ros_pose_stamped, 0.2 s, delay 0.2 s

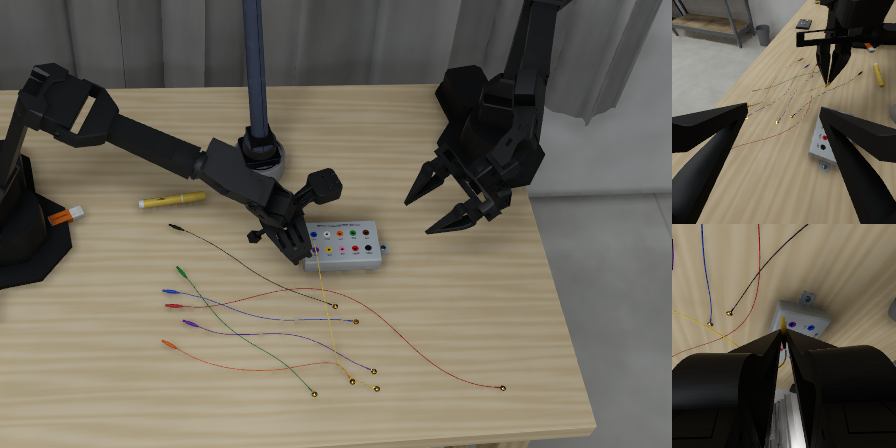R 257 -3 106, -12 38 -92, -98 -17 6, 5. L 327 179 217, 18 -84 -52, -98 -15 -9, 66. Camera 1126 -338 1402, -55 25 -80, 30 95 9
right_pose: {position: {x: 0.2568, y: -0.0035, z: 0.1064}, orientation: {x: -0.744, y: 0.636, z: 0.173, w: 0.105}}
right_gripper: {position: 0.0047}
left_pose: {position: {x: 0.3275, y: 0.1792, z: 0.2171}, orientation: {x: 0.648, y: -0.583, z: 0.395, w: 0.288}}
left_gripper: {position: 0.0660}

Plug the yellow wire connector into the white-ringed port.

right_pose: {position: {x: 0.2253, y: 0.0403, z: 0.1040}, orientation: {x: -0.736, y: 0.574, z: 0.292, w: 0.211}}
right_gripper: {position: 0.0000}
left_pose: {position: {x: 0.3275, y: 0.1793, z: 0.2171}, orientation: {x: 0.648, y: -0.583, z: 0.396, w: 0.288}}
